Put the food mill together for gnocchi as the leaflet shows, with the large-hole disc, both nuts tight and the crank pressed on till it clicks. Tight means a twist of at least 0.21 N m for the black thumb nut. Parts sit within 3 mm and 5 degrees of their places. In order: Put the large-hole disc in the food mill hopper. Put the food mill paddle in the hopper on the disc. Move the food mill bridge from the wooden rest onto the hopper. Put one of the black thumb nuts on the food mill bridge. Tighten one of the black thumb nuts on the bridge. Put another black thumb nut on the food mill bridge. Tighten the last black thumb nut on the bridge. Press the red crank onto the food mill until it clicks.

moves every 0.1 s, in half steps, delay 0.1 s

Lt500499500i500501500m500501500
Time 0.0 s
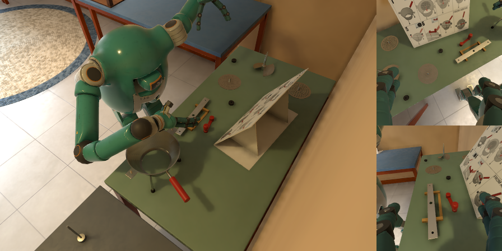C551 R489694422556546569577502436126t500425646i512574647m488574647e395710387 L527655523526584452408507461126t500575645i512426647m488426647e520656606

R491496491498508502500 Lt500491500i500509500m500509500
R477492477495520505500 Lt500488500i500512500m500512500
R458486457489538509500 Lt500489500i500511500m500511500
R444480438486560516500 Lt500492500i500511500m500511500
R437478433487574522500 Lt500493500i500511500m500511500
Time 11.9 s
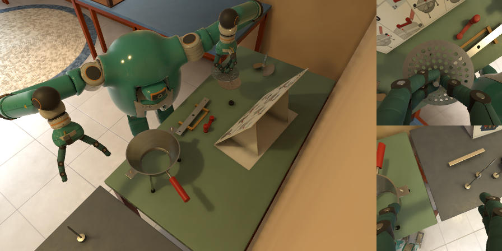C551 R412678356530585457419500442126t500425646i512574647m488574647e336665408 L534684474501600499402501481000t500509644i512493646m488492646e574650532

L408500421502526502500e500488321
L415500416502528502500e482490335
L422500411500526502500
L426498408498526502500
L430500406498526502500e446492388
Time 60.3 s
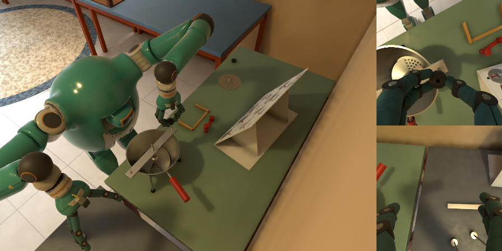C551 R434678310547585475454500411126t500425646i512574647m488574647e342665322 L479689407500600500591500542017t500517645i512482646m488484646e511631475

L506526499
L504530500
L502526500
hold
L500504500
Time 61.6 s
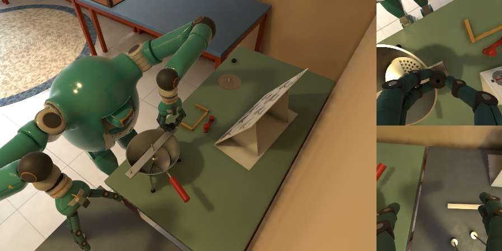C551 R434678310547585475454500411126t500425646i512574647m488574647e342665322 L480697407500600500591500542017t500517645i512482646m488484646e513634475

L500510500
L500500500
hold
L500500500
hold
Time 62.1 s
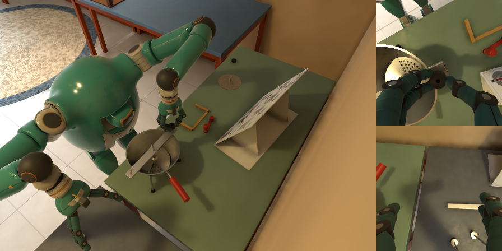C551 R434678310547585475454500411126t500425646i512574647m488574647e342665322 L480697407500600500591500542017t500517645i512482646m488484646e513634475

hold
hold
L502502500
hold
hold
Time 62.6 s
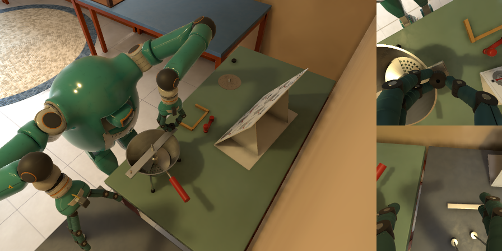C551 R434678310547585475454500411126t500425646i512574647m488574647e342665322 L480697407500600500591500542017t500517645i512482646m488484646e513634475

L502502502
hold
L500502502
L498502502
L496502500
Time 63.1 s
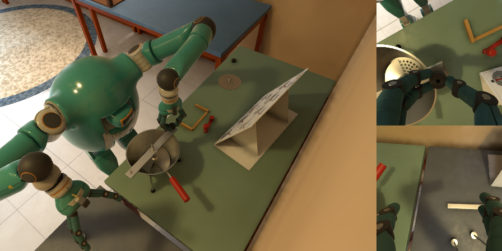C551 R434678310547585475454500411126t500425646i512574647m488574647e342665322 L480697407500600500591500542017t500517645i512482646m488484646e513635475

hold
L498502498
hold
L500502498
L502502498
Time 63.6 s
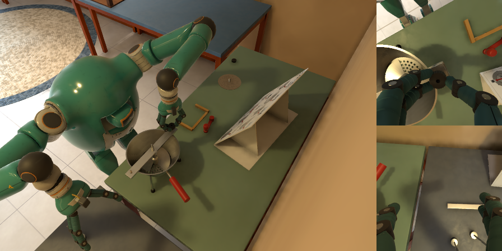C551 R434678310547585475454500411126t500425646i512574647m488574647e342665322 L480697407500600500591500542017t500517645i512482646m488484646e513634475

hold
L500502500
L500504502
hold
Lt500483493i500516494m500513495
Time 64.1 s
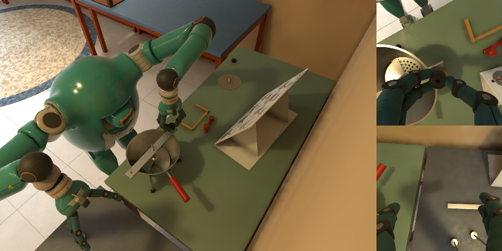C551 R434678310547585475454500411126t500425646i512574647m488574647e342665322 L480697407500600500591500542017t500517645i512482646m488484646e513635475

hold
hold
L500504500
L500508500
L500510500
L500500500
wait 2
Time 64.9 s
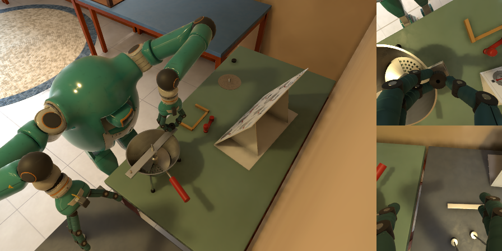C551 R434678310547585475454500411126t500425646i512574647m488574647e342665322 L480697407500600500591500542017t500517645i512482646m488484646e513635475

hold
hold
hold
L502502498
L502502498500500498500
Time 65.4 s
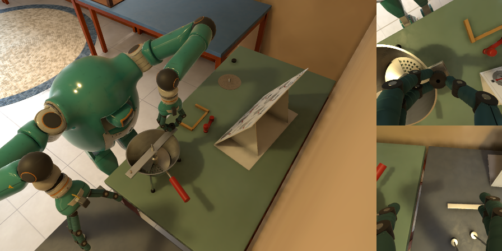C551 R434678310547585475454500411126t500425646i512574647m488574647e342665322 L480697407500600500591500542017t500517645i512482646m488485646e513635475

L502504500
L502502502
L502502504
L500504504
L496504502
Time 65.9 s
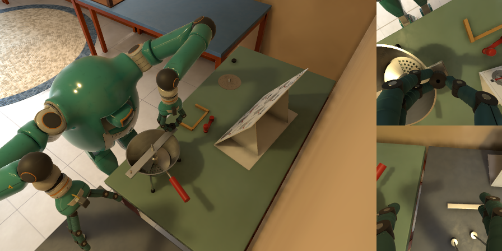C551 R434678310547585475454500411126t500425646i512574647m488574647e342665322 L480697407501600500591499542017t500517645i512482646m488485646e513635475

hold
L496502500
L496502497
L498504496
L501502496
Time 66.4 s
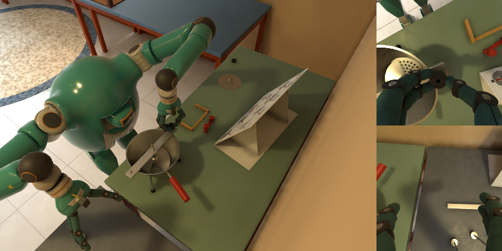C551 R434678310547585475454500411126t500425646i512574647m488574647e342665322 L480697407501600500591499542017t500518645i512482646m488485646e513634474

L503502496
L506502497
L504502500
L502502500
hold
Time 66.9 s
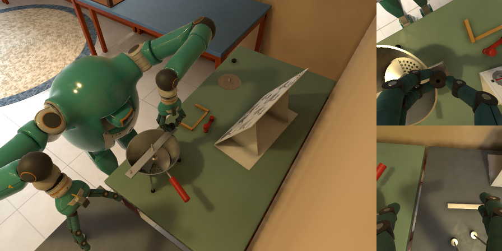C551 R434678310547585475454500411126t500425646i512574647m488574647e342665322 L480697407501600500591499542017t500517645i512482646m488485646e513635474

L502502500
hold
hold
L502504500
L500506500
L500510500
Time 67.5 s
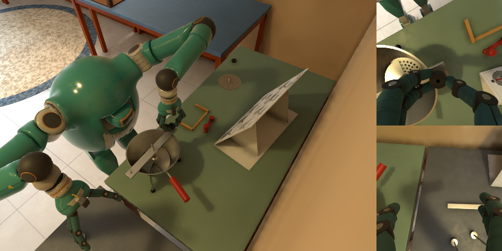C551 R434678310547585475454500411126t500425646i512574647m488574647e342665322 L480697407501600500591499542017t500517645i512482646m488485646e513635474

L502508500
L502506498
L502506498
L500508498500500502500
L500500500500500500500
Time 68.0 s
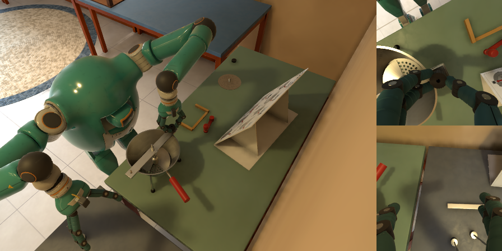C551 R434678310547585475454500411126t500425646i512574647m488574647e342665322 L480699407501600500591499542017t500518645i512482646m488485646e513635474

L500498500500500500500
L500500498
hold
hold
hold
L500500498500546500500t500483493i500514495m500511496
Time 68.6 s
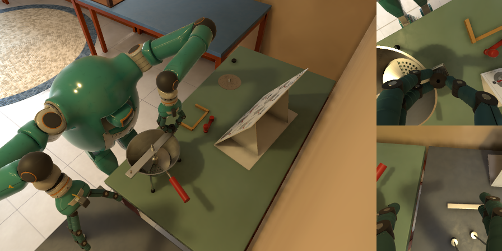C551 R434678310547585475454500411126t500425646i512574647m488574647e342665322 L480699407501600500591499542017t500518645i512482646m488485646e513635474

L500500498500592500500t500485495i500513496m500510497
L500500498500610500500t500487495i500512496m500509497
L500500498500612500500t500488495m500508497e509522491
L500500498500612500500t500489496i500511496
L500500498500614500500m500507497
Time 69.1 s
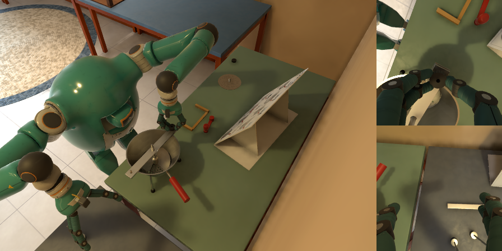C551 R434678310547585475454500411126t500425646i512574647m488574647e342665322 L480699407500600500595500470018t500518645i512482646m488484646e516640473

L500502498500612500500e507520491
L498502500500612500500t500490496
L498500500500612500500i500511497
L500502500500612500500m500507498
L500502500500612500500i500510497e505518493
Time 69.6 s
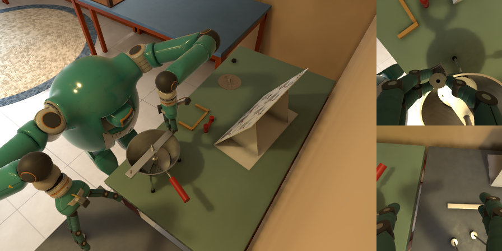C551 R434678310547585475454500411126t500425646i512574647m488574647e342665322 L479699407500600500533500405018t500518645i512482646m488484646e518646471

L500500502500612500500
L500502502500612500500
L502502502500614500500
L502502502500612500500e505520495
L502502502500612500500
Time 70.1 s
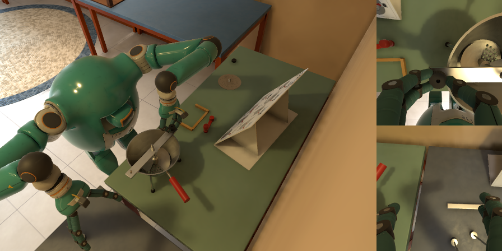C551 R434678310547585475454500411126t500425646i512574647m488574647e342665322 L479699407501600500435501424018t500518645i512482646m488484646e520652469

L502502502500612500500
L502502502500612500500e503518496
L504502501500612500500e500500504
L504502501500612500500e500500504
L504502501500612500500
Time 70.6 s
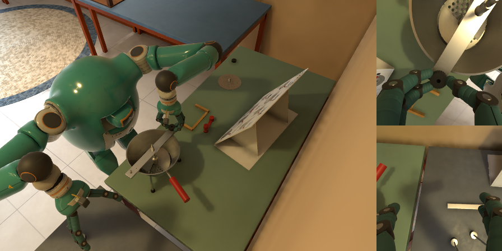C551 R434678310547585475454500411126t500425646i512574647m488574647e342665322 L479699408501600500404501527018t500518645i512482646m488485646e520656468

L504502500500612500500e500498502
L504502500500612500500
L504502500500612500500t500492498i500507498m500504499e500506496
L504502500502614500500t500497499i500502499m500501499e498494500
L504502500500604500500t500501500i500499500m500499500
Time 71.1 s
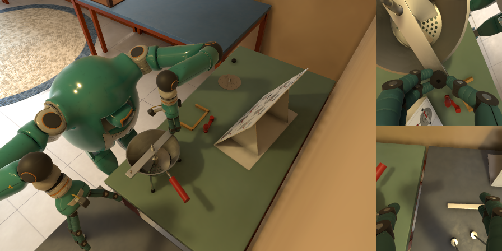C551 R434678310547585475454500411126t500425646i512574647m488574647e342665322 L479699408500600500474500597018t500519645i512482646m488485646e521658468

L502502500500564500500t500502500i500498500m500498500
L500500500500520500500t500503500i500498500m500496500e500498500
L500496500500492500500t500504500i500497500m500495500
L500494502500474500500t500506500i500493500m500492501
L498494500500440500500t500505500i500494500m500493501
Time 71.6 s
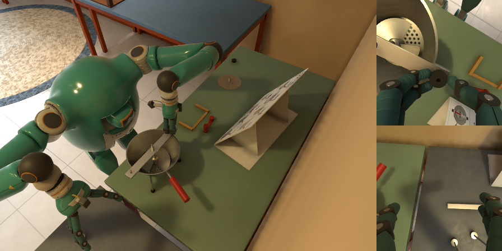C551 R435678310547585475454500411126t500425646i512574647m488574647e343666322 L480699408500600500521500598024t500521646i512479647m488482646e521657468

L498498500500408500500t500504500i500497500
L498500500500392500500m500497500e495476509
L498500500500388500500
L498500500500388500500
L498500500500388500500e493474507
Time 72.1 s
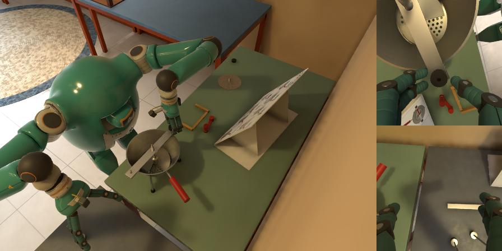C551 R434678310547585475454500411126t500425646i512574647m488574647e342665322 L479698408501600500444500583037t500528646i512473647m488474647e520652470

L498498498500388500500
L498498498500388500500
L498502498500388502500e493480505
L498500498500388500500
L500500498500388500500
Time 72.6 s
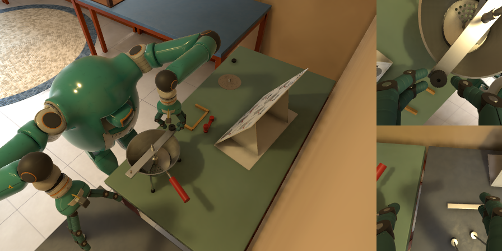C551 R434678310547585475454500411126t500425646i512574647m488574647e342665322 L479698407500600500400500494037t500528646i512473647m488474647e518646471

L500500498500390500500
L500500498500388500500
L500500498500388500500
L500500498500388500500
L500498498500388500500e489476505
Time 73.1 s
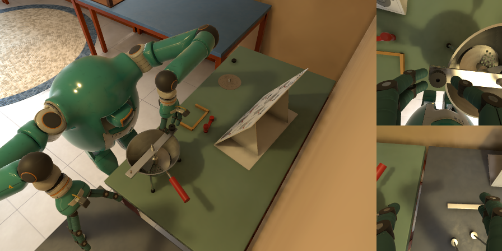C551 R434678310547585475454500411126t500425646i512574647m488574647e342665322 L479698407500600500454500411037t500528646i512473647m488474647e516641472

L502498500500388500500
L502500500500388500500
L502500500500388500500e487474506
L502500500500388500500
L502498500500388500500
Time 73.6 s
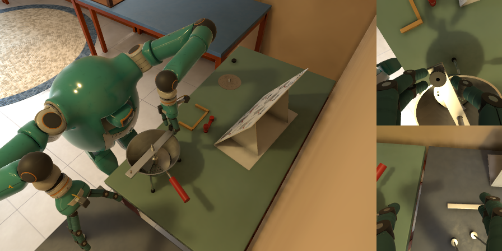C551 R434678310547585475454500411126t500425646i512574647m488574647e342665322 L479698407500600500553500415037t500528646i512473647m488474647e513635474

L500500502500388502500t500496500i500504500m500503500
L500500502500388502500t500496499i500503499e483474506
L500500502502390500500t500497500i500503500m500503500
L500500502502390500500t500497499i500503499m500503499
L500500500500394500500t500498500i500502500m500502500
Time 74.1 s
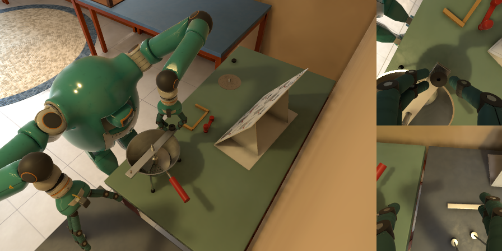C551 R434678310547585475454500411126t500425646i512574647m488574647e342665322 L480698407500600500600500502031t500524645i512476646m488476647e509628475

L500502500500422500500t500498500m500502500
L500504502500454500500t500498501i500502501m500502501
L500502500500478500500t500496500i500504500m500504500
L500500500500488500500t500496500i500504500m500505500
Lt500499500i500505500m500505500
